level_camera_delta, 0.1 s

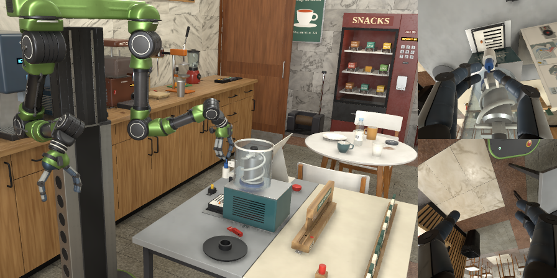R -499 592 1276, 13 98 -13, 73 -1 68, 100, tips 0 -59 145, 12 58 147, -12 58 146. L 92 597 1734, 9 99 -11, 72 1 70, 20, tips 0 19 145, 12 -18 147, -12 -18 146. Base. Camera 1623, 1 29 96, 100 -3 0

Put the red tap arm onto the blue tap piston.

R500500500500500500501t500500500i500500500m500500500 L483488460504503497501t500500500i500500500m500500500 B500500500
